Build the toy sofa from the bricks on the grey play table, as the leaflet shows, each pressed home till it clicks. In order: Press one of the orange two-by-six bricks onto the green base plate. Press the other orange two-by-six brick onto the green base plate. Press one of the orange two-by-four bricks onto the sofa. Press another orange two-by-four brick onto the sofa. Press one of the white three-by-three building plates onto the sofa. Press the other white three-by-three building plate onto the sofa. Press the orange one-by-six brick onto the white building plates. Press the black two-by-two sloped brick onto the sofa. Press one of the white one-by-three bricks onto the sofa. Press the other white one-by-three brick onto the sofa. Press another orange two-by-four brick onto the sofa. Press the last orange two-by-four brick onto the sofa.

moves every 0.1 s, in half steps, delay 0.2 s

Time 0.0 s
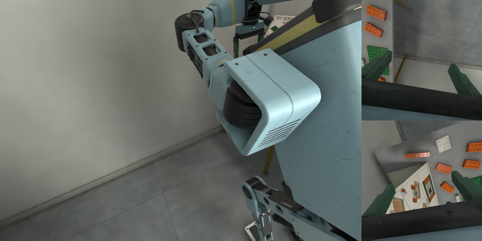C539 R664581462500600500406500467110e715524403 L566575443500600500406500467110e503531400

hold
B501502501
B503506505
B505511511
B508517516
B511522521
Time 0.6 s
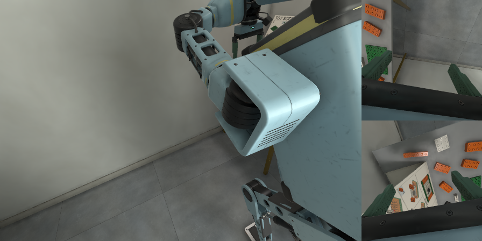C539 R662582463500600500406500466110e714524404 L563575443500600500406500466110e502531400

B513526524
B514530528
B515533531
B516535533
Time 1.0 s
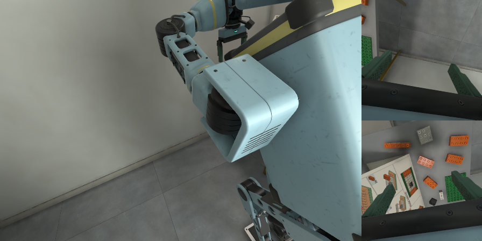C539 R638582469500600500409500459110e693524415 L541575441500600500409500459110e482531393

B517537534
B518537534
B517536534
B516535532
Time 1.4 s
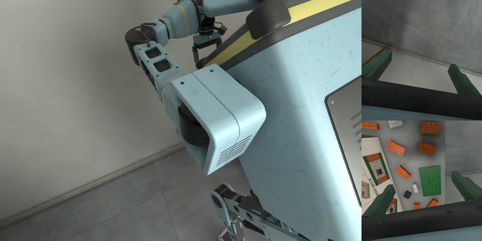C539 R610582474500600500413500451110e673524423 L516575437500600500413500451110e465531386

B515532530
B514529527
B512525524
B509520519
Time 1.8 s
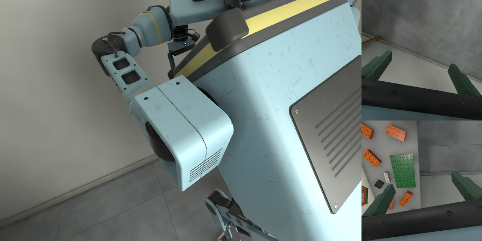C539 R576581476500600500418500442110e641523433 L487575430500600500419500442110e438531372

B507515514
B505509509
B502504504
hold
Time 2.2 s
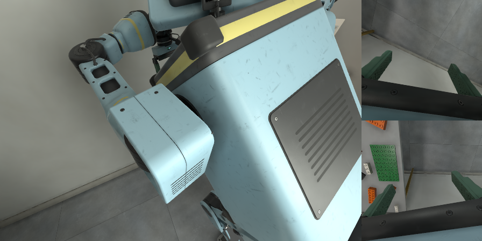C539 R562581476500600500421500439110e630523436 L475575426500600500421500438110e430531366

hold
hold
hold
hold
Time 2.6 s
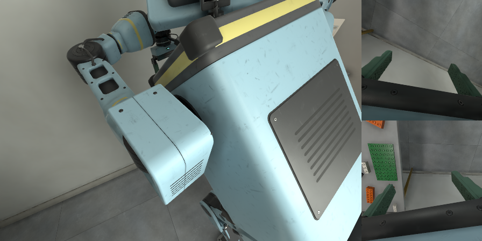C539 R562581476500600500421500438110e628524436 L474575426500600500421500438110e429531365

L502502501
L504506500499498497500
L507514499496494494500
L509524499496490490500
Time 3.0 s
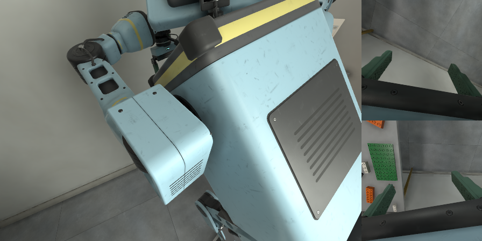C539 R561581476500600500421500438110e628524436 L475576426501600500422500438110e429532365

L514532497493486486500
L519538497490482483500
L523544497489478480500e492534503
L528552494485474479500e491536501
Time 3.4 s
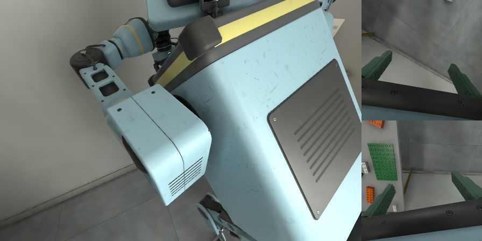C539 R561581476500600500421500438110e628524436 L477582425511599495429504430110e427537366

L532558492482470475500e489544500
L537562489478466474500
L540564488477462473500
L542568487473460471500
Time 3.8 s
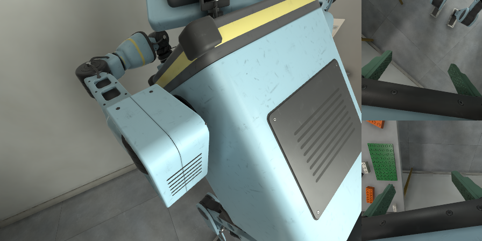C539 R561582476500600500421500438110e628524436 L484594424530594487447505415110e426547367

L542570487469458470500
L541570491468456472500
L535574493470458474500
L524578495473462476500
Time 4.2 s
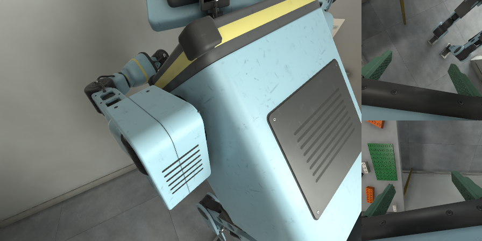C539 R561581476500600500421500438110e628524436 L494610421555582481476493403110e424563366

L512584498478464480500
L503590499484466482500e496584468
L494598498486468486500e499590461
L484608496491472490500e502590453
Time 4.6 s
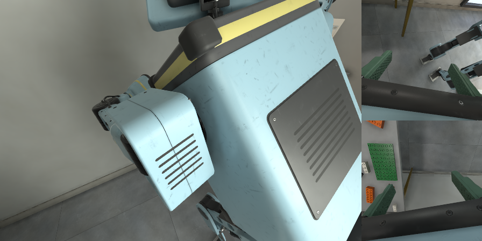C539 R561581476500600500421500438110e628524436 L497625420570570484498479402110e424575363

L471618492500476496500e503586447
L452628486509482504500e504584439
L425638482520490515500e505578431
L405648469524498525500e505574426
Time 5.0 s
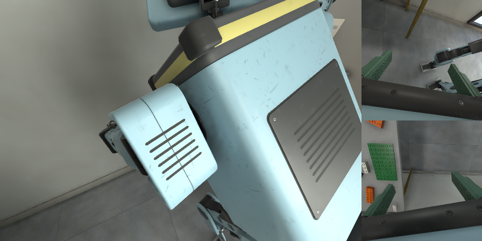C539 R561581476500600500421500438110e628524436 L492650419576565496516475405110e424595353

L393654451524506532500e506566422
L383656427520510536500e509562417
L381654407513514540500e512554414
L386648389508514538500e517550414
